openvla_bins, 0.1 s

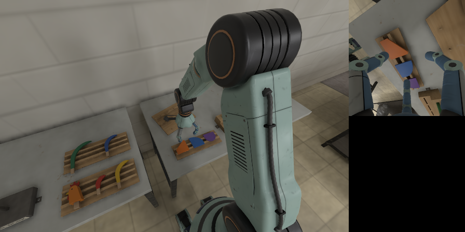R 56 91 736, 5 70 71, 50 -64 59, 88, tips 0 -52 147, 45 26 147, -45 26 147. Base. Camera 720, 0 -65 -76

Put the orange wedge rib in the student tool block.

123 136 131 127 131 132 159 128 128 128 128 128 128 128 128 128 128 128 128
